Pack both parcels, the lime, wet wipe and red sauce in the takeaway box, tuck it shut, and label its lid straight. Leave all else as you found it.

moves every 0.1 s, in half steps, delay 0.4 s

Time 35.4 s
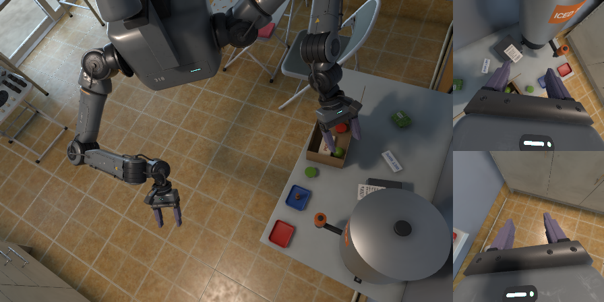C562 R391767309501567426400500499061e312730374 L545718354523581446408500460072e542630458

L573528572495504497500
L573536569492502496500
L574540566490498498500
L574548563492494496500
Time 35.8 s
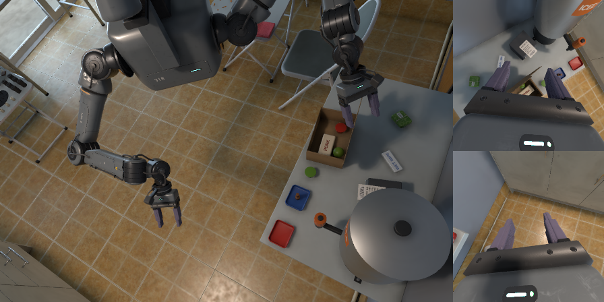C562 R391767309501567426400500499061e312730374 L561718371520581445406499465072e536632478

L571554560492492496500
L567562556495490497500
L565568553496490498500
L562574550499492498500
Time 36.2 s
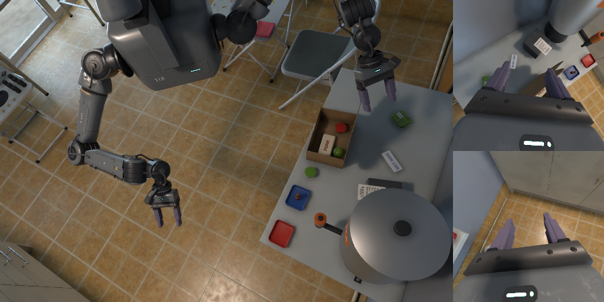C562 R391767309501567426400500499061e312730374 L577725387521577440406499466072e533636489

L558578548500494500500
L556582545503496500500
L553584542503496500500
L549586537504496502500
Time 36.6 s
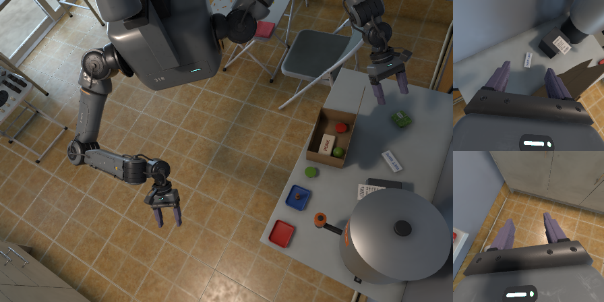C562 R390767309501567426400500499061e312730374 L593739400527574438408500460072e536643491

L545590532
L540594526504498502500
L535594517506498501500
L525582505506498501500e528560461
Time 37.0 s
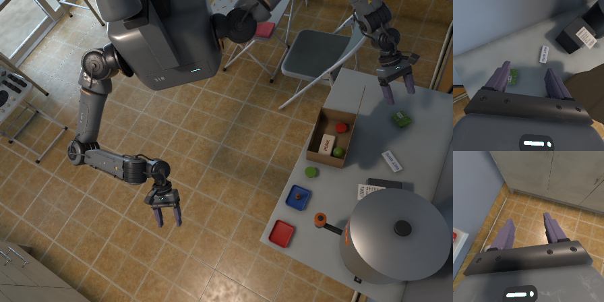C562 R391767309501567426400500499061e312730374 L605757410528574439410500457072e543653487

L516566497
L507538496
L503512500
hold
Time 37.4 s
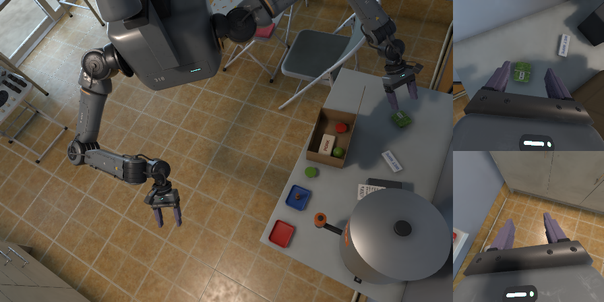C562 R391767309501567426400500499061e312730374 L615778416528577442410500456072e551666478

hold
L503524495500498500496
L507546489
L506552485
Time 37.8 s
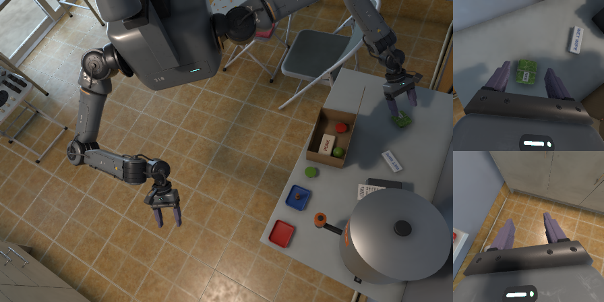C562 R390767309501567426400500499061e312730374 L617787415528577443410500456072e554673474

L505548488500498500500
L505540491500498500496
L503528495
L502514499500500500496
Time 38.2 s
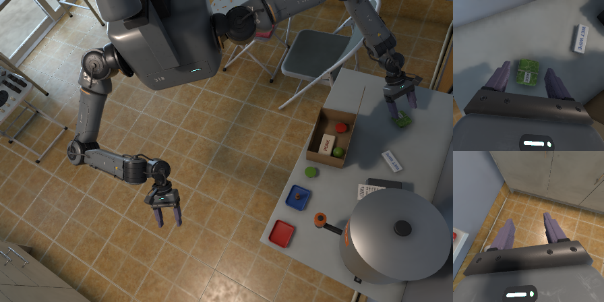C562 R391767309500567426400500499061e312730374 L618792414529578444411500455072e555677470

hold
L503500500500500500496
hold
L499500498500500500496
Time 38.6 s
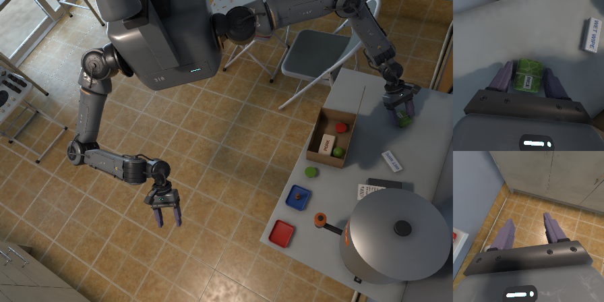C562 R391767309500567426400500499061e312730374 L619801412529578444411500454063e557684461

hold
L500500500500500500496
hold
L500500500500500500496
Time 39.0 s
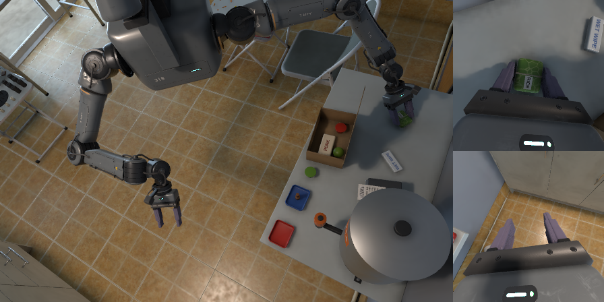C562 R391767309501567426400500499061e312730374 L619802412529578444411500454055e557684460

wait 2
L500496500
L500476500
L500454500
L501438502
L500436500
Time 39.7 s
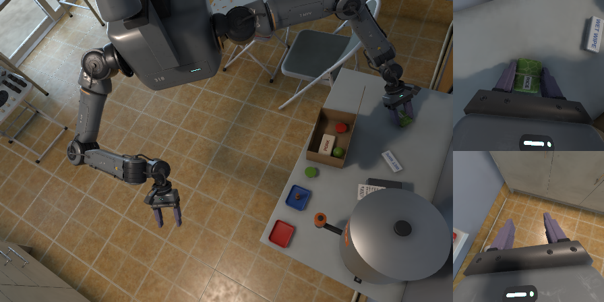C562 R391767309501567426400500499061e312730374 L619802412529578444411500454050e557684460

L500460500
hold
hold
hold
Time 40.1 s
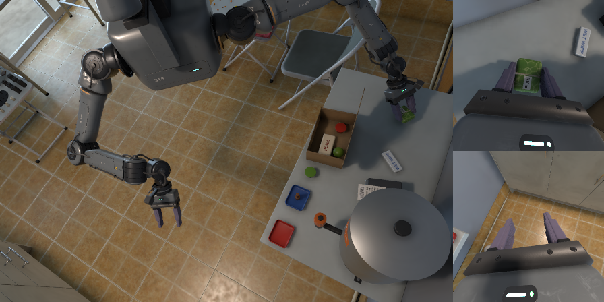C562 R391767309501567426400500499061e312730374 L619791412529577444411500454050e556678468

L475492523508504504500
L449486548514506507500
L433484566514508507500
L423486570509508505500
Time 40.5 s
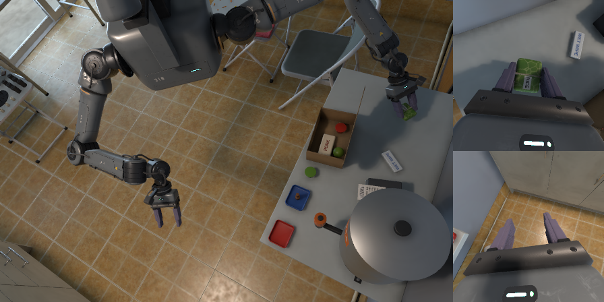C562 R390767309500567426400500499061e312730374 L619788412529578444411500454050e555674471

L419486568504506502500
L416486562500506500500
L410486552497508500500
L404484538494510499500
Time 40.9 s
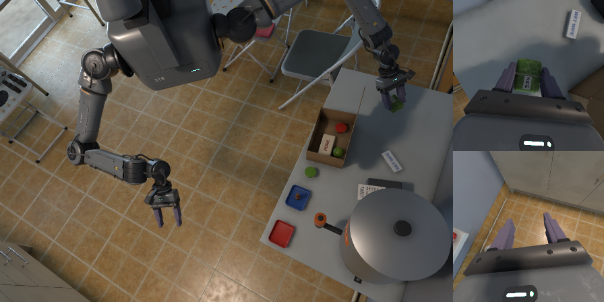C562 R391767309501567426400500499061e312730374 L607785423523583450409500458050e552666478

L401482512492512499500e472470529
L399480485490514498500e476478525
L403480461489514496500
L413480442489514496500
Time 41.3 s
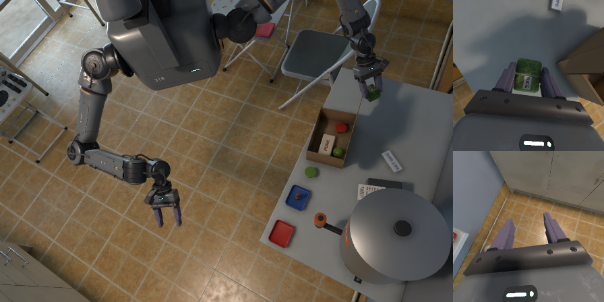C562 R391767309501567426400500499061e312730374 L587782435521583448407500463050e545656486

L426486427490516498500
L438492413492516499500
L449504405493516501500e525532479
L456516404494518499500e531544474
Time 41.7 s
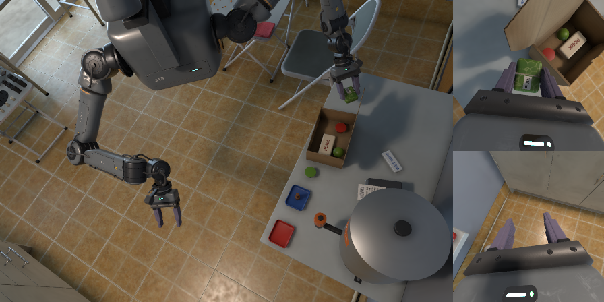C562 R390767309501567426400500499061e312729374 L565777431517578440404501473050e540650491

L459528407500524500500
L461542413503528500500
L464554426506528501500
L470560442507524499500
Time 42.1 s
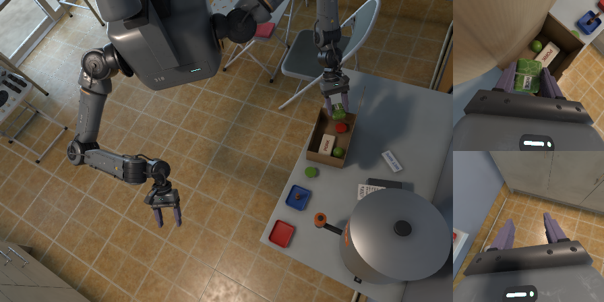C562 R390767309500567426400500499061e312730374 L552777411510574434401500485050e543654488

L480554467504518499500
L490544485503512500512
L497524497
L500508500
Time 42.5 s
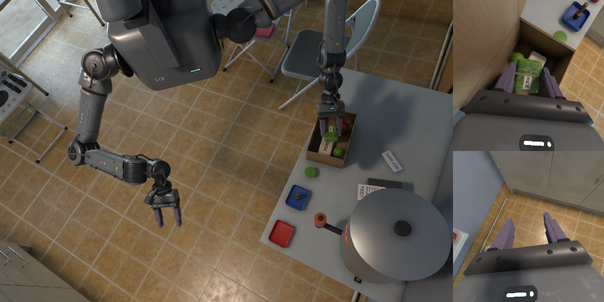C562 R391767309500567426400500499061e312730374 L544787393496576435400500506050e552666476

hold
hold
hold
hold
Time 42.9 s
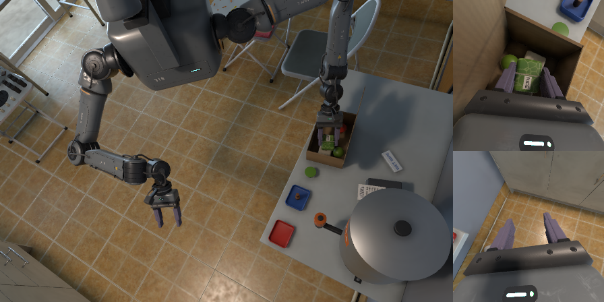C562 R391767309501567426400500499061e312730374 L542795389492577437401500513056e556674468

hold
L506470510
L513440525503498500489
L525436552504496499500e469436565
L535446573506494498500
L541460586507494499500
L544474591507494502500
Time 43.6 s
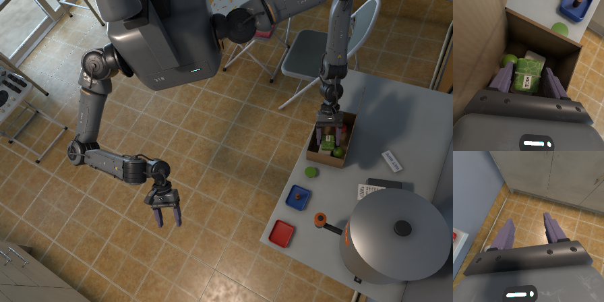C562 R390767309500567426400500499061e312730374 L542793390492577437401500513062e555672470

L547486594508492501500
L548494595507490499500e473468527
L553502591508488501500e480478522
L560508585510488499500e487490513
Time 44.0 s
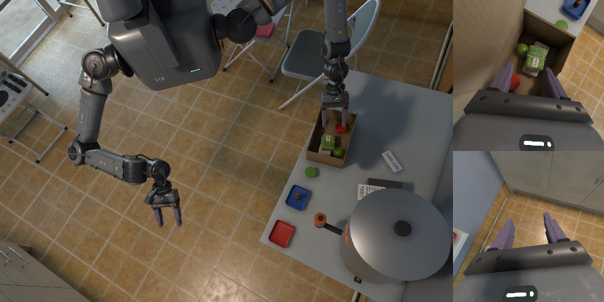C562 R390767309501567426400500499061e313730374 L549780405495580441400501509056e547658483

L575512571510486499500
L588514552511486501500
L596514521511486501500
L600514492508486501500
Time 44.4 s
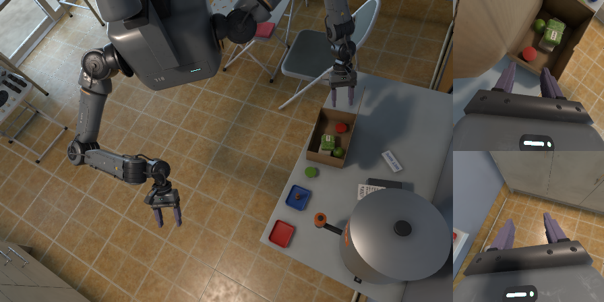C562 R390767309501567426400500499061e312730374 L560779426499584445400500501051e541650488

L593512464508486501500
L581506441507486499500e527532467
L561502420507488499500e524530467
L544500406506488501500e523530462
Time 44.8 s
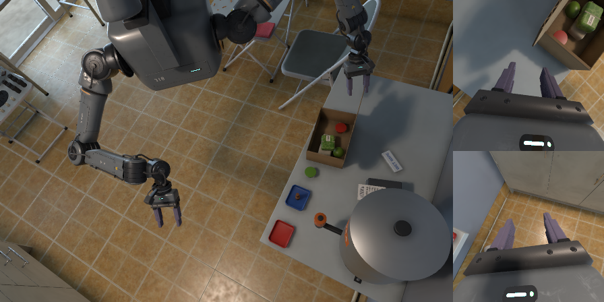C562 R391767309501567426400500499061e313730374 L579781438504588453400500491051e543652486

L526498400506490501500e522530461
L514494398506490501500e521530459
L505494397506492501500e519534461
L499496396506492501500
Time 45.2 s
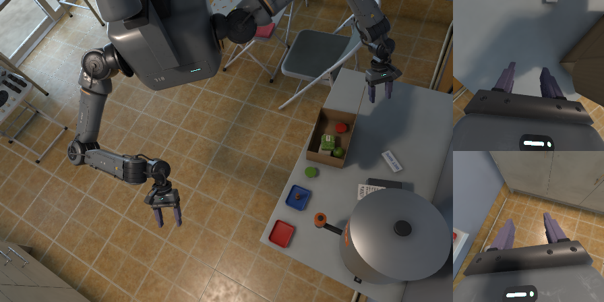C562 R391767309501567426400500499061e312730374 L597783426508590458402500481051e550660479

L497496396506492501500
L495500397507494502500
L495504400507494502500
L494512406507494502500
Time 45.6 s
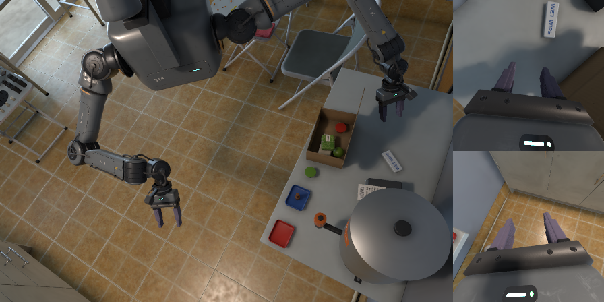C562 R391767309501567426400500499061e312730374 L601782403510592462404500473051e554667470

L495522426506496501500
L496528449504498499500
L498520476503498500500
hold
